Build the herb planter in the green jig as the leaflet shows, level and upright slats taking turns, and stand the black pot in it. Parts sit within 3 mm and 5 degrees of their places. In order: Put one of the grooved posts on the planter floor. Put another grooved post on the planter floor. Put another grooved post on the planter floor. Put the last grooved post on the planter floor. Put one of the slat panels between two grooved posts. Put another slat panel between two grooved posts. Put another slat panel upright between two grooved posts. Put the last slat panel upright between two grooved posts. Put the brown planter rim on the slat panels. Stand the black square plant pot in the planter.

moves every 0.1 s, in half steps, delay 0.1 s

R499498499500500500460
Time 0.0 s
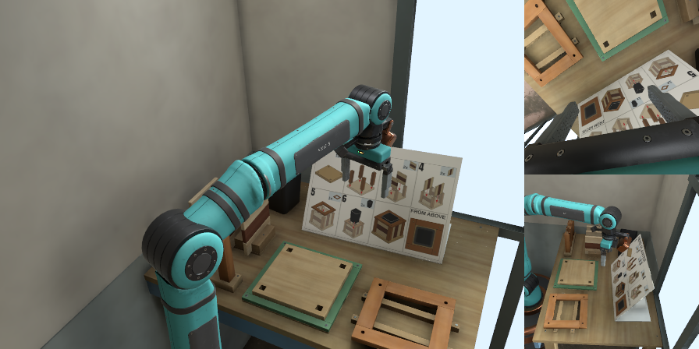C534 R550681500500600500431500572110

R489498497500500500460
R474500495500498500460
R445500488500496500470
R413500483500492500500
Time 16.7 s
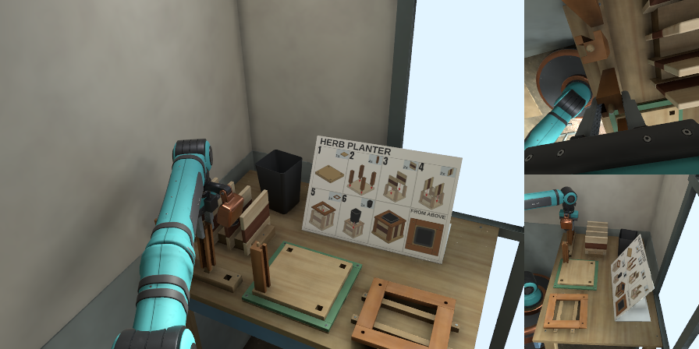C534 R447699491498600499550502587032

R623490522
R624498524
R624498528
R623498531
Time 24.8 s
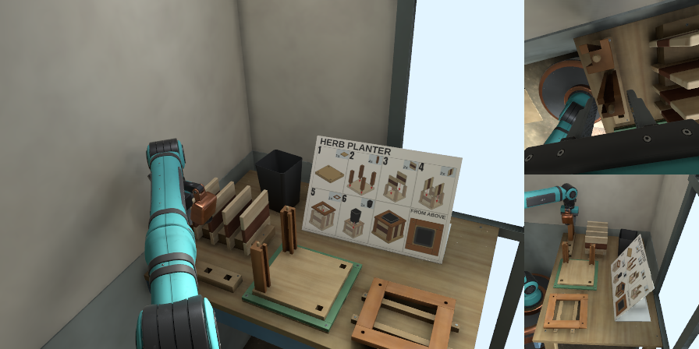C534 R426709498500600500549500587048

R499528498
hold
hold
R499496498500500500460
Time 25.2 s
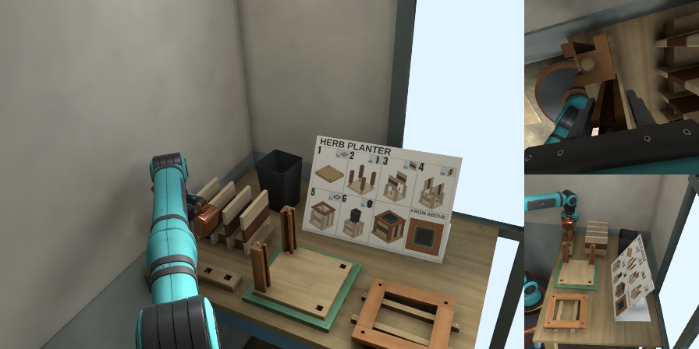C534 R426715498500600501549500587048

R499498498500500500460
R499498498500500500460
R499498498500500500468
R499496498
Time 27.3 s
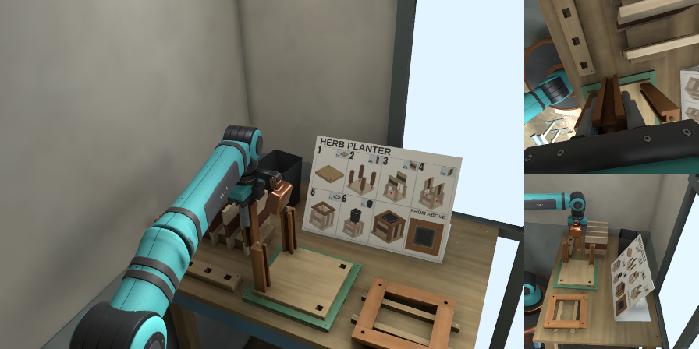C534 R479696492499600501549500587032

R626498484
R626500484
R627500481
R627500481
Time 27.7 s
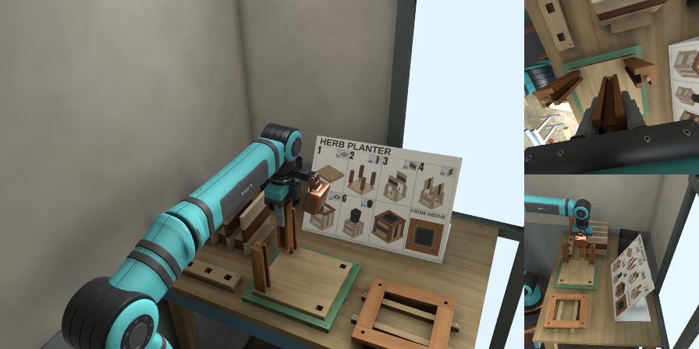C534 R502696489499600501549499587032

R624500480
R623502481
R615508484
R589516487
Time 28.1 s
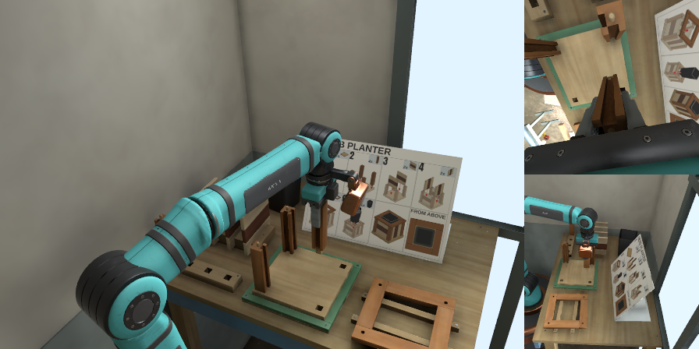C534 R524696486499600501549499587032

R557520491
R527514494
hold
hold
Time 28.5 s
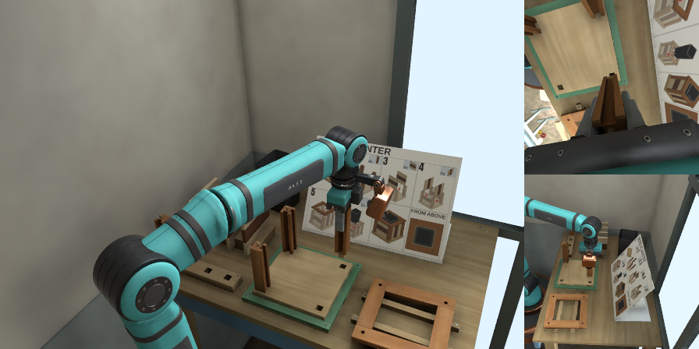C534 R535699485500600501549499587032

hold
R497500499
R498502501
R498502501
R498506501
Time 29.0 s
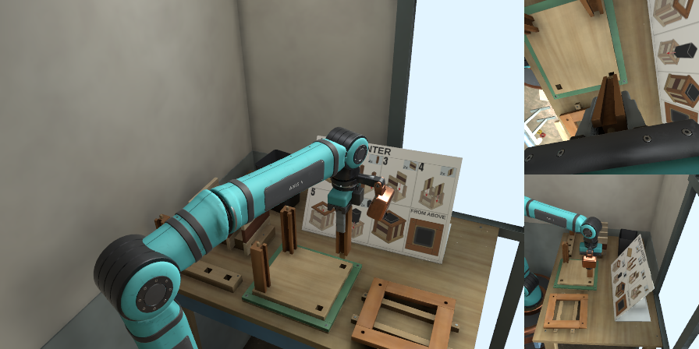C534 R535700485500600501549499587032

R497508499
R497510499
R496510497
R499512498
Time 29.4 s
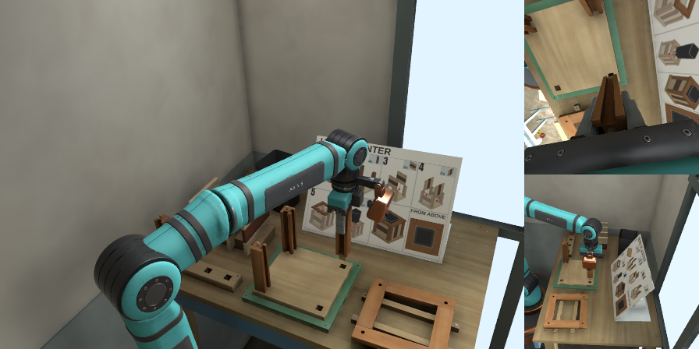C534 R534702485500600501549499587032

R499512498
R499512498
R497510499
R497510499
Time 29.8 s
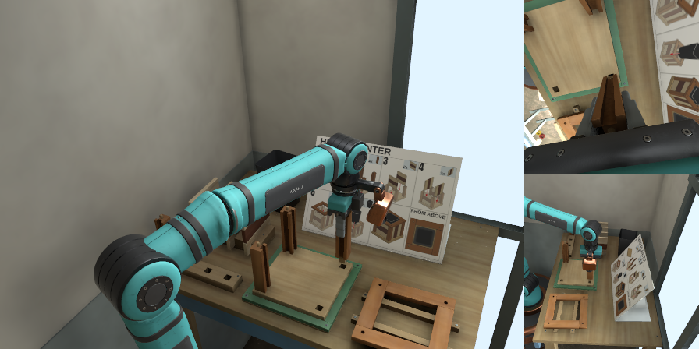C534 R534704485500600501549499587032

R499510498
R499512498
R499512498
R499512498
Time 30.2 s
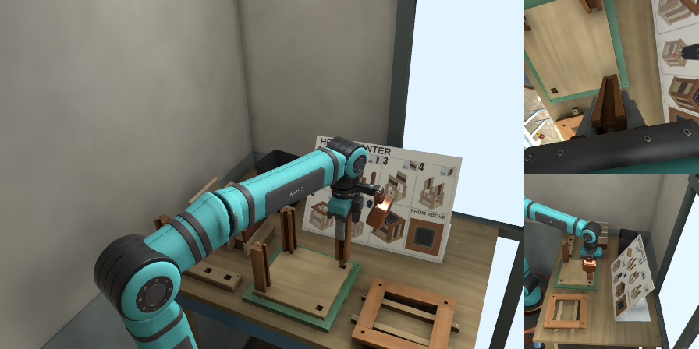C534 R534707485500600501549499587032

R499510498
R499510498
R497510499
R497512499
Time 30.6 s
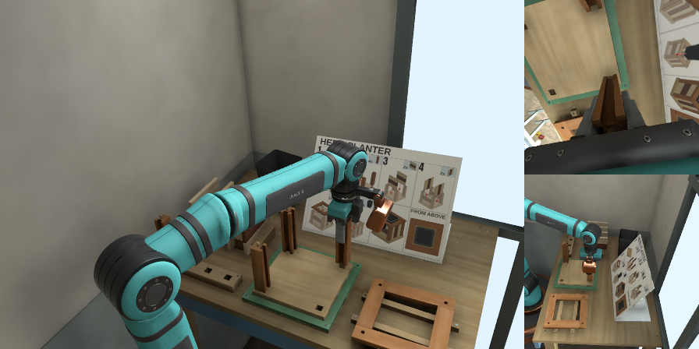C534 R535709485500600501549499587032

R497512499
R499512498
R500510500
R500510500
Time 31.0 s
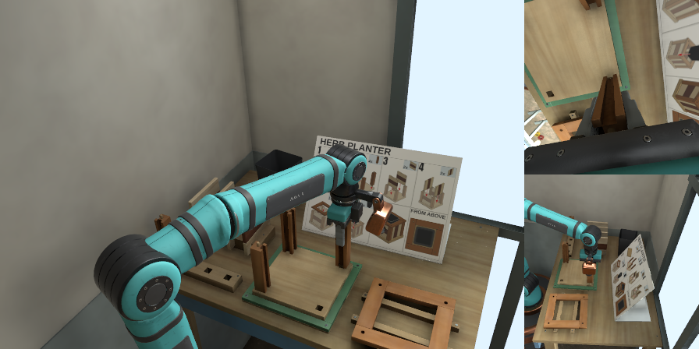C534 R534712485500600501549499587032

R499510498
R497512499
R497508499
hold
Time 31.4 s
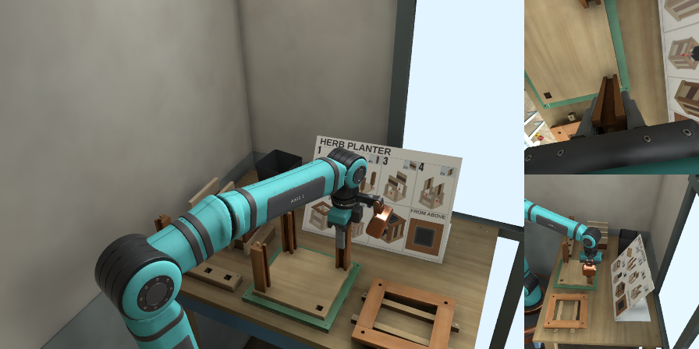C534 R535714485500600501549499587032

hold
R499498498
hold
hold
hold
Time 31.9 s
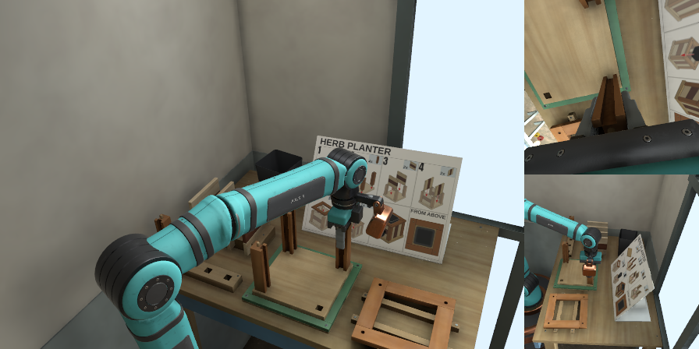C534 R535714485500600501549499587032

R497498499500500500516
hold
hold
hold
R499494498
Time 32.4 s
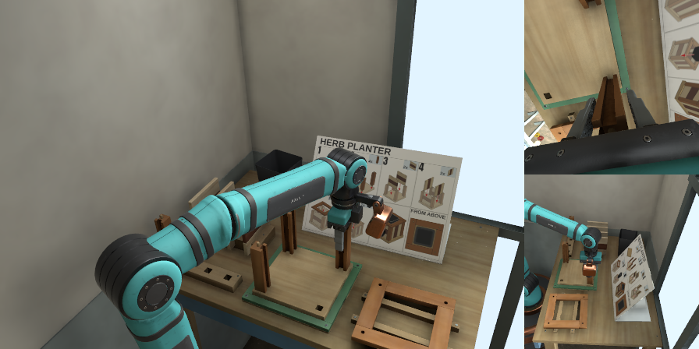C534 R534714485500600500549500587048

R499480498
R499460498
R499428498
R493406499
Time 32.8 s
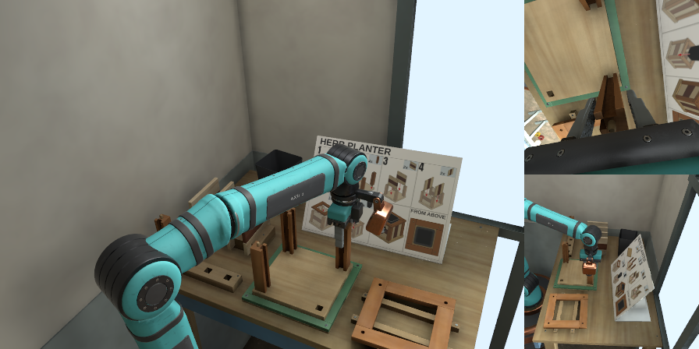C534 R534708485500600500549500587048

R470400503500496500500
R442414507500488500500
R411444513500476500500
R394474518500466500500
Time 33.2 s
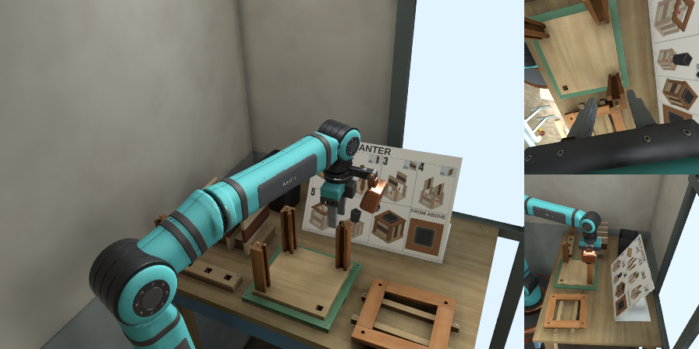C534 R526692486500600500543499590048

R385492520500458500500
R385498519501454502500
R386498517501454502500
R385500517500454502500
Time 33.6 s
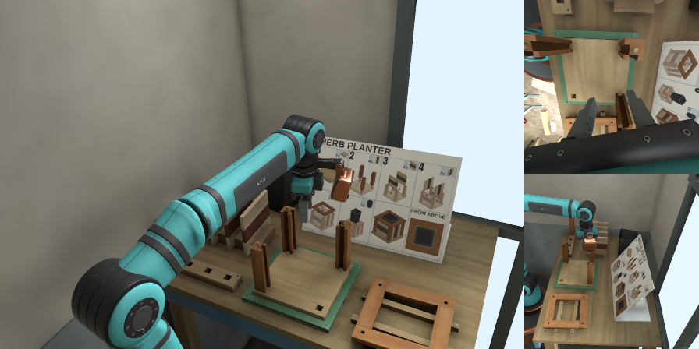C534 R506691490500600500518500598048

R385500518502454502500
R385500518502454502500
R387500520500454502500
R385500519500454500500
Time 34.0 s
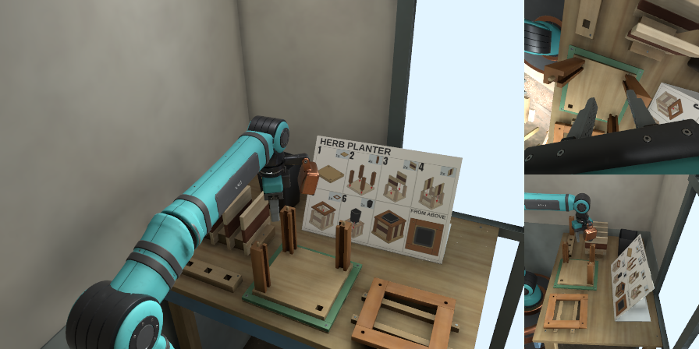C534 R485691493501600500489500599048

R385500519500454500500
R385500517502454502500
R386500518501454502500
R386500518501454503500
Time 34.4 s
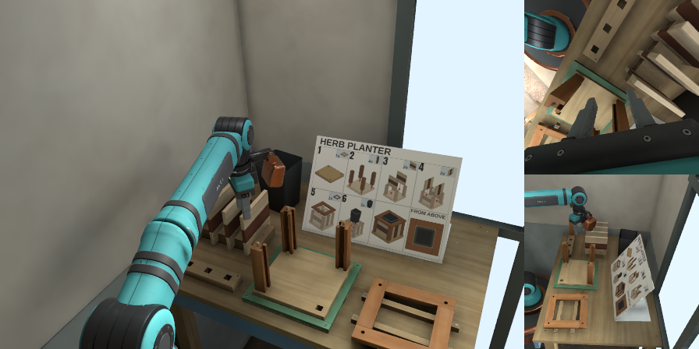C534 R465692497501600500461500592048

R384498518501454503500
R385498518499454502500
R385500519499454502500
R386500519502454501500
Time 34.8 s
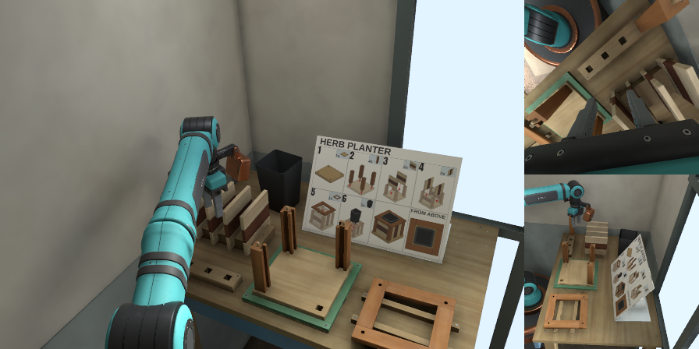C534 R445691500501600500437501577048

R385502520502454501500
R383500518500456503500
R382504518500460503500
R387508518500468503500
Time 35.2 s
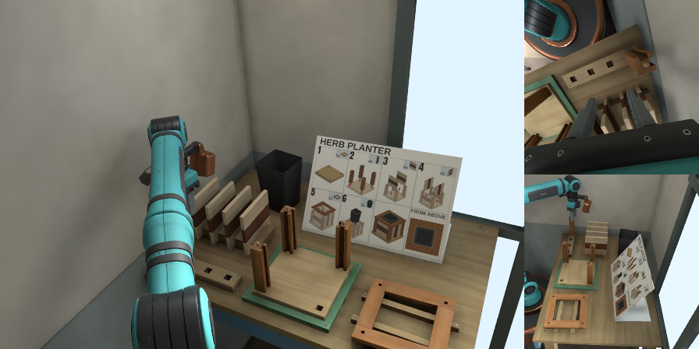C534 R424692504501600501418500557048

R414518513501480502500
R446524508
R476520502
hold
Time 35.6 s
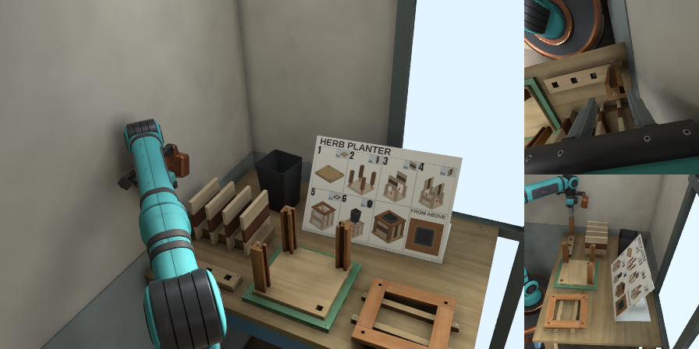C534 R412695506501600501413500549048

hold
R499498498
hold
R497504499
R497522499
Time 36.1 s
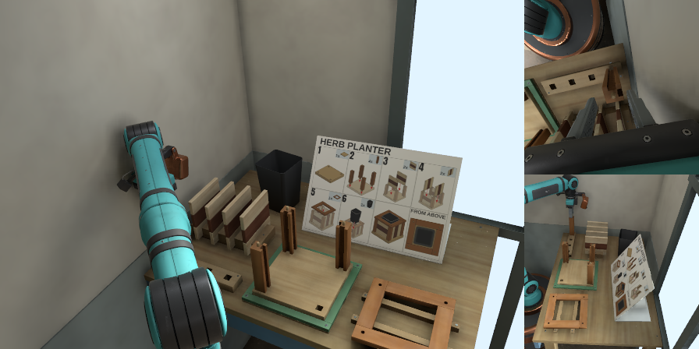C534 R412696506500600501413500550048

R496548500
R497576499
R497590499
R498576497
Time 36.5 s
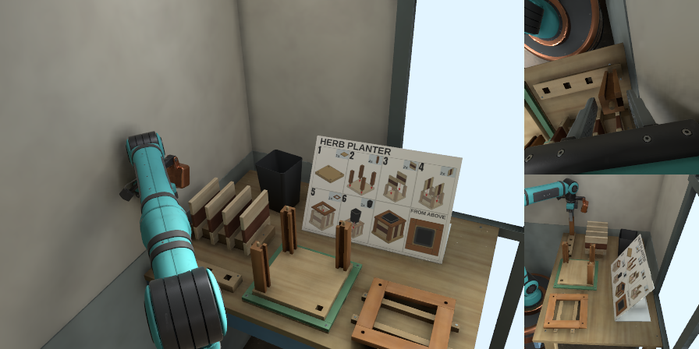C534 R412708506500600501413500550048

R498552497500500500500
R501524497
hold
hold
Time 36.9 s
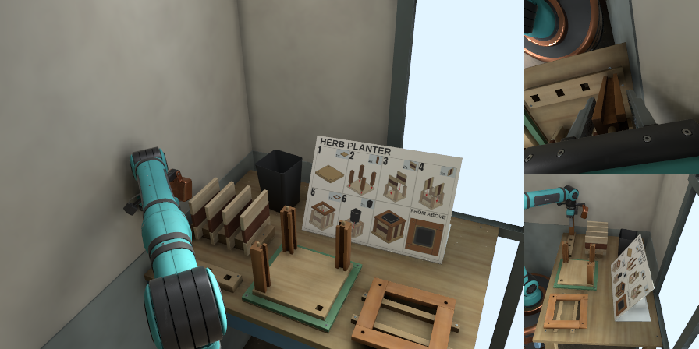C534 R412715506500600501413500550048

R498498497500500500460
R498498497500500500460
R499498498500500500460
R499498498500500500490
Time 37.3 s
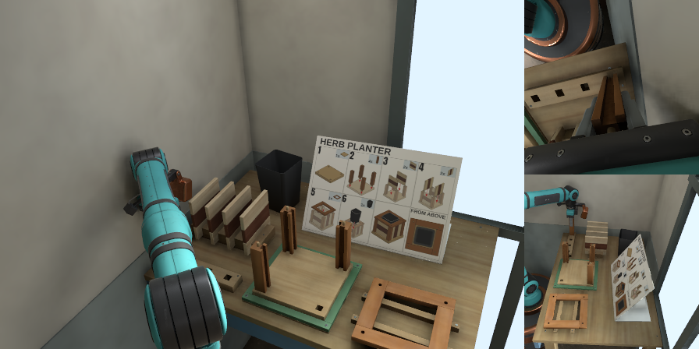C534 R411715506500600500413500550032

R499494498500500500490
R499484498500500500490
R501470497
R501454497
R504438495
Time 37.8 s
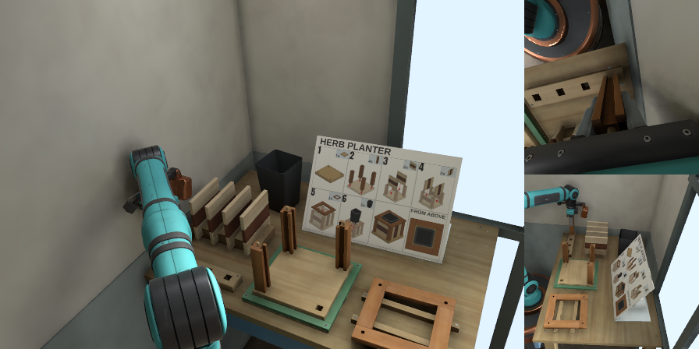C534 R412712506500600500413500550032

R515424487500504500500
R535418476500510500500
R562438455500524500500
R579464438500534500500
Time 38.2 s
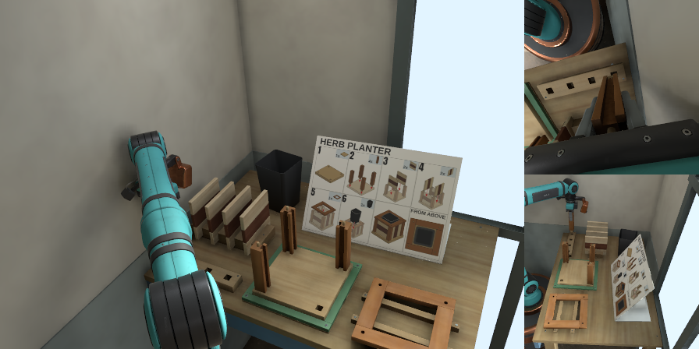C534 R415699504500600501415499553032

R588486426501542497500
R587494423500546497500
R584498420500546497500
R582500418499546499500
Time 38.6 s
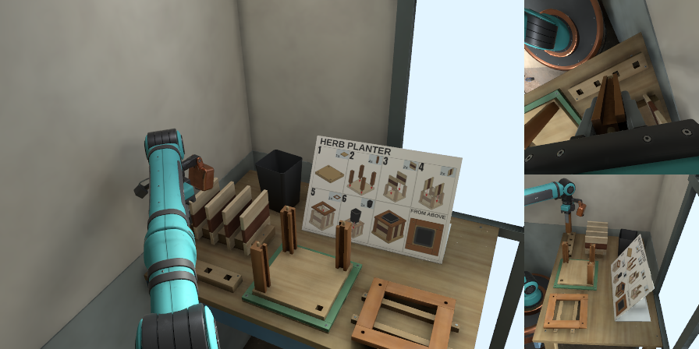C534 R431696491500600501432499573032

R581500416498546499500
R581500418500546497500
R581498419499546497500
R580500420499546497500
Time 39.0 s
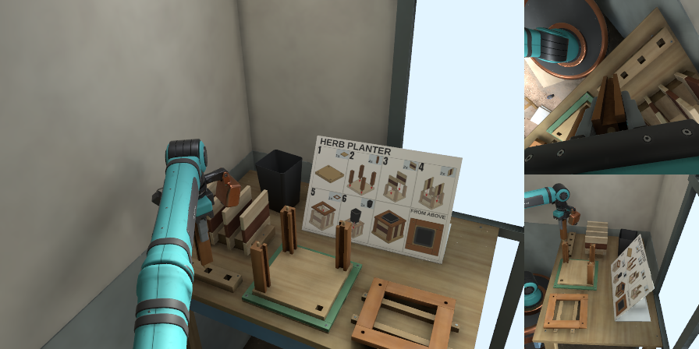C534 R446696477500600501455499590032

R579498424499546497500
R578500428499542497500
R575500436499540498500
R574500444500538498500
